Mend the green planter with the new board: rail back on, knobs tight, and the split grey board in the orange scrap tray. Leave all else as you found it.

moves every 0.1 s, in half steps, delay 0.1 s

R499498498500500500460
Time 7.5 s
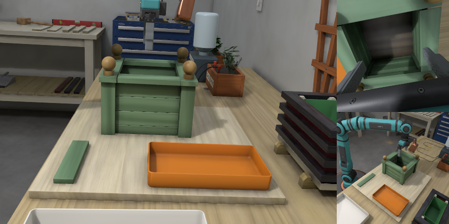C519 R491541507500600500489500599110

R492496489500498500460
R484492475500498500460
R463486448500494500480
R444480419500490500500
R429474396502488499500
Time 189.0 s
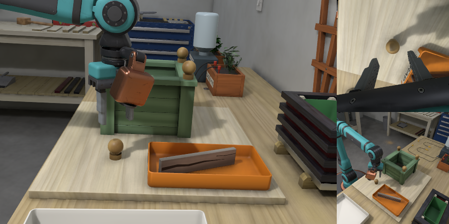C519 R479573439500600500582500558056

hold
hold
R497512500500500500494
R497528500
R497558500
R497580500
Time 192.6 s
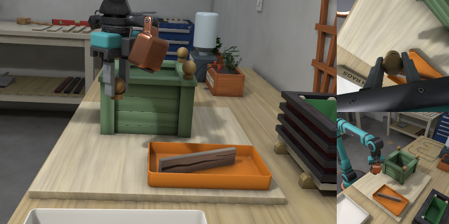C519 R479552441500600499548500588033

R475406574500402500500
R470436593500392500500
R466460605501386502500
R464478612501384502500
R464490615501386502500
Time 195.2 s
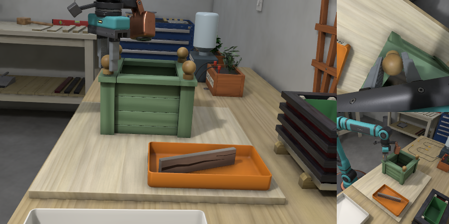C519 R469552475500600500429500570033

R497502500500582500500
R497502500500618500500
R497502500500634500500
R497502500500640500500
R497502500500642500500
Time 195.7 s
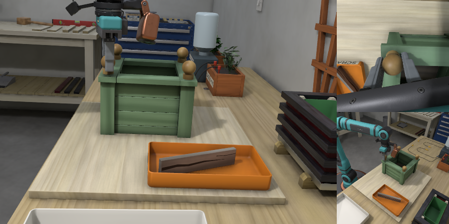C519 R469552475500600500488500599033

R497502500500642500500
R497502500500642500500
R497502500500642500500
R497502500500642500500
R497502500500642500500
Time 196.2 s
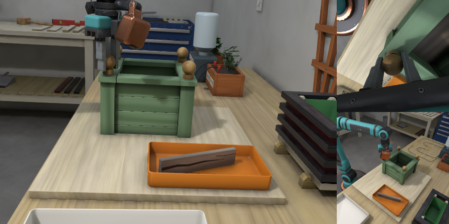C519 R469552475500600500566500575033

R497502500500644500500
R497502500500644500500
R497502500500644500500
R497502500500642500500
R497502500500642500500
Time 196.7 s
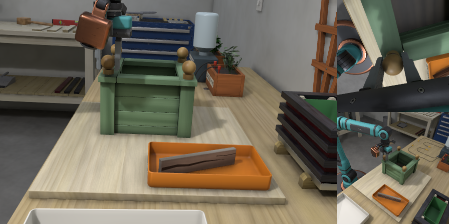C519 R469552475500600500598500481033

R497502500500642500500
R497502500500636500500
R497502500500602500500
hold
hold
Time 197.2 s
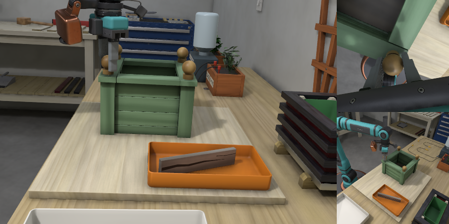C519 R469552475500600500557500418033

hold
hold
hold
R497502500500454500511
R497502500500408500500
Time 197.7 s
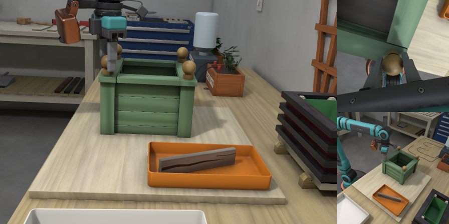C519 R469552475500600500557500417033

R497502500500368500500
R497498500500352500500
R499496498500346500500
R499496498500344500500
R499496498500342500500
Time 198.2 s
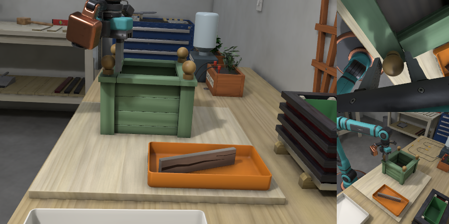C519 R469552475500600500599500486044

R497498500500342500500
R497498500499342498500
R497498500500342497500
R497498500502344499500
R497498500500344500500
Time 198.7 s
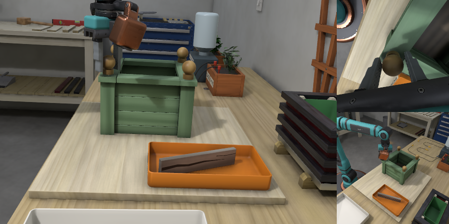C519 R469552475500600500553500585044

R499498498500344500500
R499498498500342500500
R499498498500342500500
R497498500500342500500
R497498500500342500500
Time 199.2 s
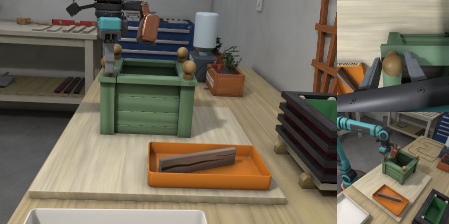C519 R469552475500600500454500589044

R497498500500342500500
R499498498500342500500
R499498498500342500500
R499498498501344502500
R497498500501344502500
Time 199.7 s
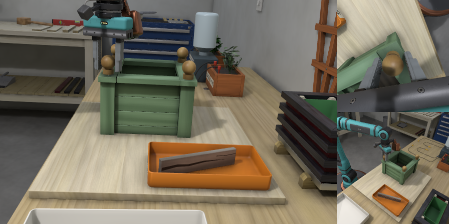C519 R469552475500600500400500504044

R497498500500344500500
R497498500500342500500
R497496500500342500500
R499498498500342500500
R500498500500342500500
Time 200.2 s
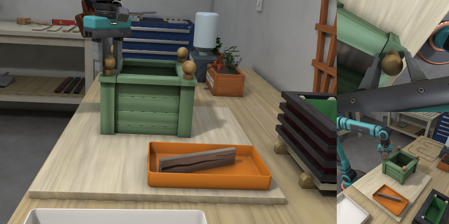C519 R469552475500600500437500422044

R500498500500350500500
R497498500498390501500
R497498500498434501500
hold
hold
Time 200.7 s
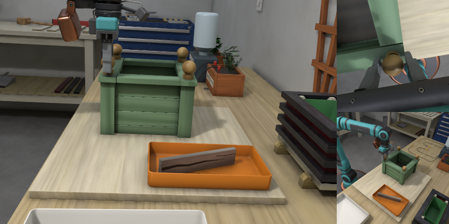C519 R469552475500600500512500401044

hold
hold
R499498498502548499460
R499498498502594499460
R497498500500632500462
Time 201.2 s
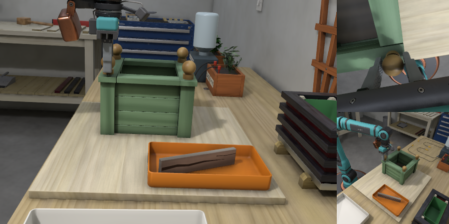C519 R469552475500600500496500400034

R497498500500648500500
R497498500500654500500
R497498500500658500500
R497498500500658500500
R497498500500658500500
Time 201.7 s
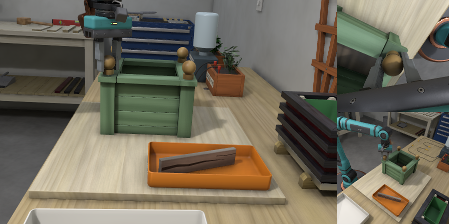C519 R469552475500600500413500450034

R497498500500658500500
R497498500500658500500
R497498500500658500500
R497498500500656500500
R497498500500656500500
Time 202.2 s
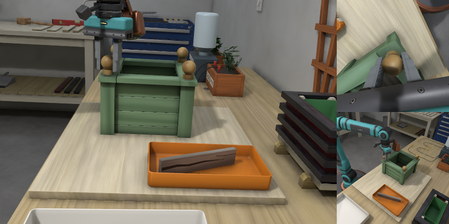C519 R469552475500600500409500541033

R497498500500658500500
R497498500500658500500
R497498500500658500500
R497498500500658500500
R497498500500658500500
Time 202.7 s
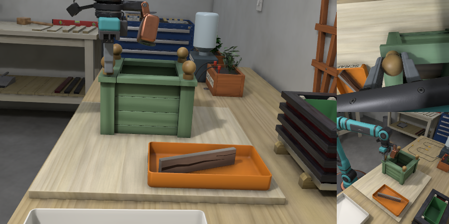C519 R469552475500600500489500599033

R497498500500658500500
R497498500500658500500
R497498500500656500500
R497498500500656500500
R497498500500656500500
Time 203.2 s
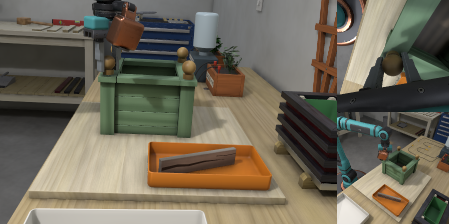C519 R469552475500600500586500551033

R497498500500658500500
R497498500500658500500
R497498500500658500500
R497498500500658500500
R497498500500650500500
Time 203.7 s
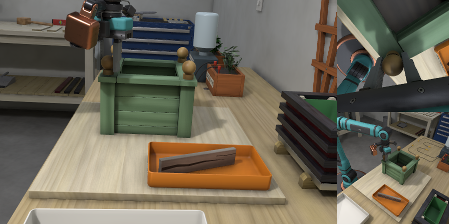C519 R469552475500600500587500451033

R497498500500612500500
hold
hold
R497498500500510500500
hold
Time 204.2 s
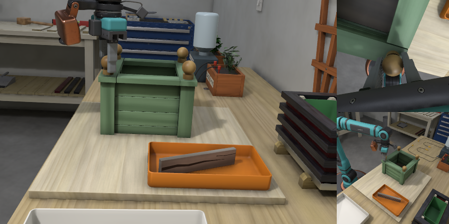C519 R469552475500600500554500416033

hold
hold
R497498500500454500510
R497498500500408500500
R499498498500368500500
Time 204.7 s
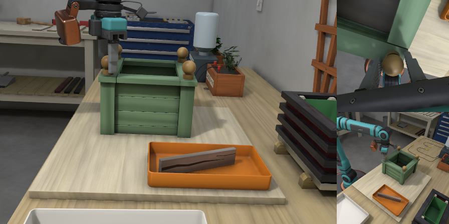C519 R469552475500600500561500421043

R499498498500352500500
R499498498500346500500
R497498500500344500500
R497498500500342500500
R498498501500342497500
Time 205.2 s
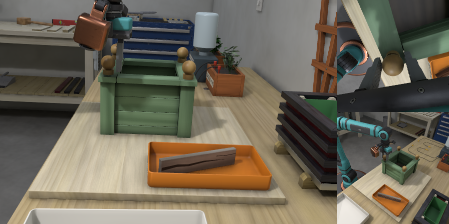C519 R469552475500600500599500517043

R498498501500342497500
R497496500502342499500
R497498500500342500500
R499498498500342500500
R499498498499342498500
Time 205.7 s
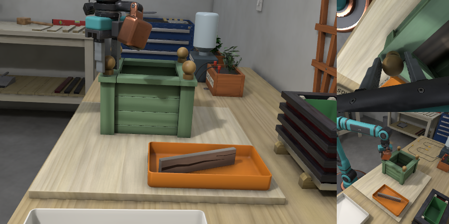C519 R469552475500600500535500594043

R499498498500344500500
R497498500500344500500
R497498500500344500500
R497498500500342500500
R499498498500342500500
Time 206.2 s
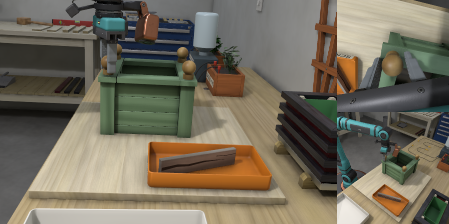C519 R469552475500600500445500584043

R499498498500342500500
R499498498500342500500
R497498500500342500500
R497498500500342500500
R497498500500344500500
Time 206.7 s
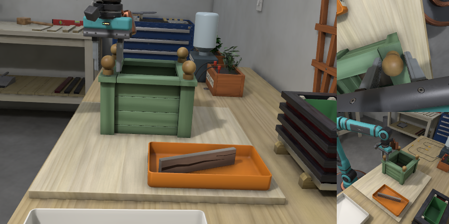C519 R469552475501600500400501494043

R499498498501344502500
R499498498500344500500
R499498498498342501500
R497498500500342500500
R497498500498350501500
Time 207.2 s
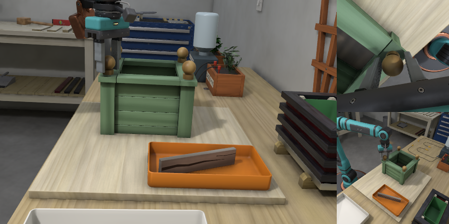C519 R469552475500600500464500407043

R498498501500388500500
hold
hold
hold
hold
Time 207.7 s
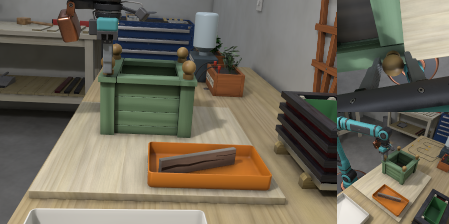C519 R469552475500600500513500401043

hold
R499498498500546500460
R499498498500592500460
R499498498500632500464
R497498500500648500500
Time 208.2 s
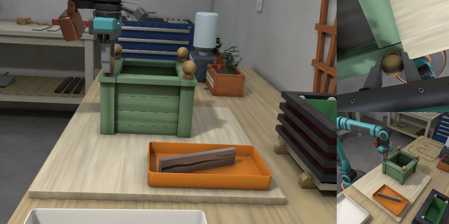C519 R469552475500600500478500403034

R497498500500654500500
R497498500500658500500
R497498500500658500500
R497498500500658500500
R497498500500658500500
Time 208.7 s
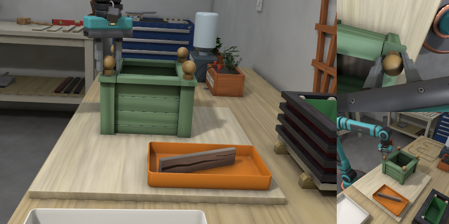C519 R469553475500600500408500460034

R497498500500658500500
R497498500500658500500
R497498500500656500500
R499498498500656500500
R499498498500658500500
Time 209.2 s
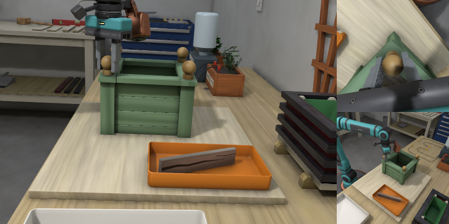C519 R469553475500600500419500559034

R499498498500658500500
R499498498500658500500
R499498498500658500500
R499498498500658500500
R499498498500658500500
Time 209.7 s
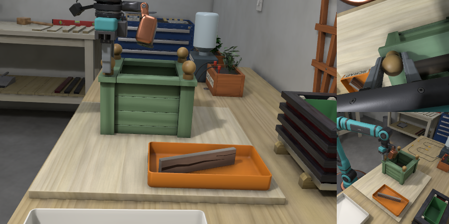C519 R469553475500600500521500598034

R499498498500658500500
R499498498499658498500
R499498498499656498500
R499498498499656498500
R499498498500658500500
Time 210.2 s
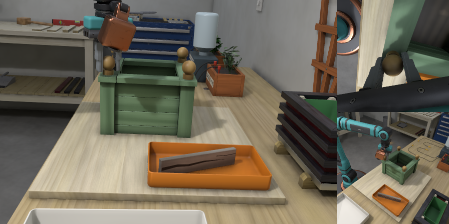C519 R469553475500600500591500541034

R499498498500658500500
R499498498500658500500
R499498498500658500500
R499498498500650500500
R499498498500612500500
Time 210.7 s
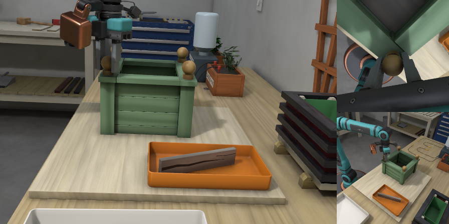C519 R469553475500600500581500442034

hold
hold
hold
hold
hold
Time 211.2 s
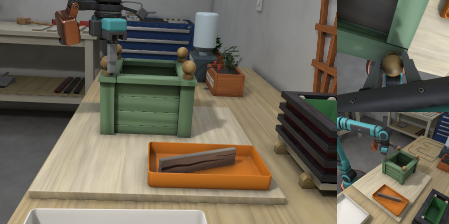C519 R469553475500600500553500415034

R499498498500454500510
R499498498500408500500
R499498498500368500500
R497498500499350498500
R497496500499344498500
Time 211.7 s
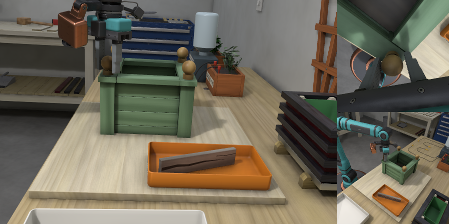C519 R469553475500600500585500447044

R497496500499344498500
R497498500500344500500
R497498500500344500500
R497498500500342500500
R497498500500342500500
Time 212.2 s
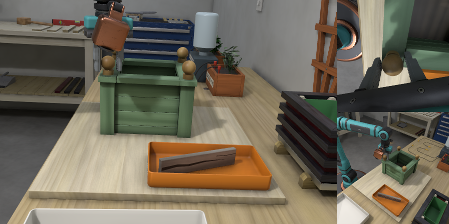C519 R469553475500600500583500555044

R497498500500342500500
R497498500500342500500
R499498498500342500500
R499498498502342499500
R499498498502342499500
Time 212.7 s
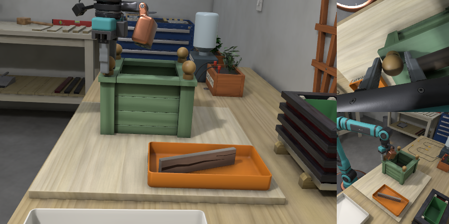C519 R469553475500600499504501600044

R497498500500344500500
R497498500500344500500
R497498500500344500500
R499498498500342500500
R499498498500342500500
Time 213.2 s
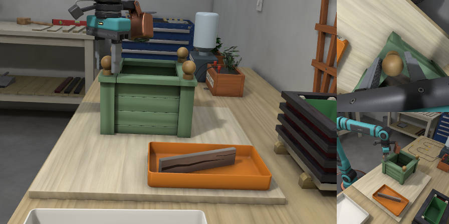C519 R469553475500600500416500554044

R499498498500342500500
R497498500500342500500
R497498500500342500500
R497498500498342501500
R497498500498344501500
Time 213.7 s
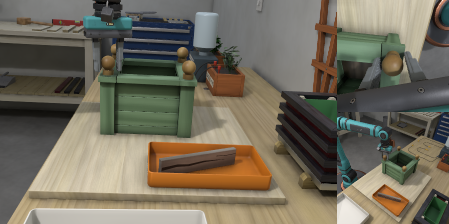C519 R469553475501600500417501445044

R499498498498344501500
R499498498500344500500
R499498498500350500500
R498498501500388500500
hold
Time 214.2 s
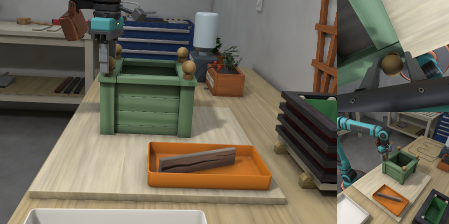C519 R469553475501600500500500400044

hold
R497498500498490501500
hold
hold
hold
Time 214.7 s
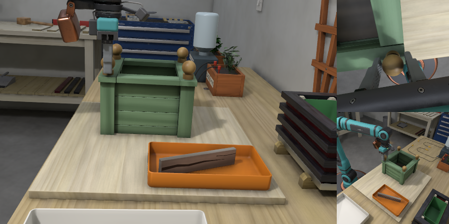C519 R469553475500600500513500401044

R499498498502546499460
R499498498502594499460
R499498498502632499490
R499498498500650500490
R499498498500654500490
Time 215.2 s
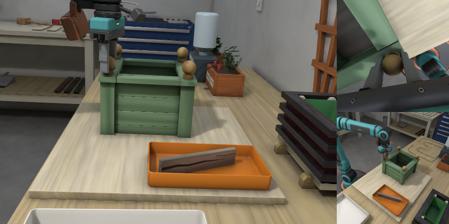C519 R469553475500600500459500409034

R499498498502658499500
R499498498502658499500
R499498498502658499500
R499498498500656500500
R499498498500656500500
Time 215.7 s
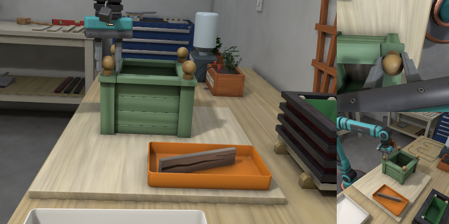C519 R469553475500600500401500490034

R499498498500658500500
R499498498500658500500
R499498498500658500500
R499498498500658500500
R499498498500658500500
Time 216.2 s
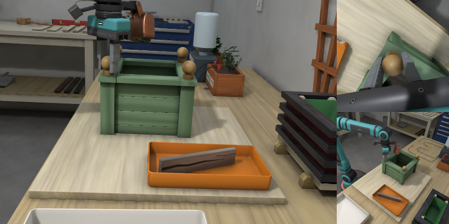C519 R469553475500600500433500574034

R499498498500658500500
R497498500500658500500
R497498500500658500500
R497498500500658500500
R497498500500656500500
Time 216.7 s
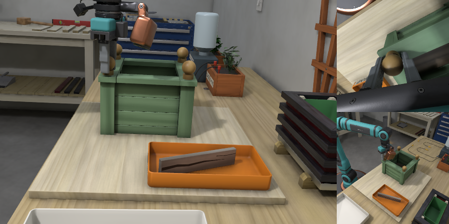C519 R469553475500600500541500591034

R497498500500656500500
R497498500500656500500
R497498500500658500500
R497498500500658500500
R497498500500658500500
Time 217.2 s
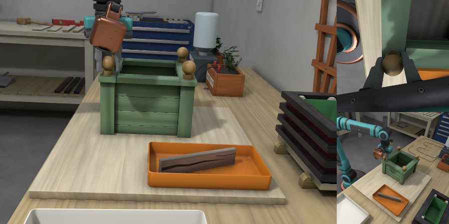C519 R469553475500600500599500511034

R497498500500658500500
R497498500500658500500
R497498500500650500500
R499498498500612500500
hold
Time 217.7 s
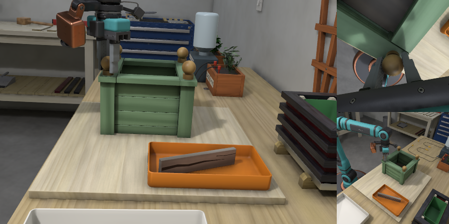C519 R469553475500600500563500423034

hold
hold
hold
hold
R497498500500454500510
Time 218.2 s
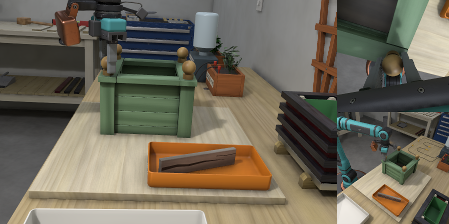C519 R469553475500600500554500416034

R497498500500408500500
R497498500500368500500
R497498500500352500500
R499498498500346500500
R499498498500344500500
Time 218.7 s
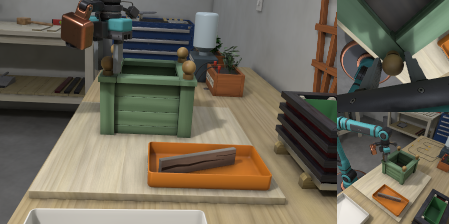C519 R469553475500600500594500466044

R499498498500342500500
R497498500500342500500
R497498500500342500500
R498498501502342499500
R498498501502342499500
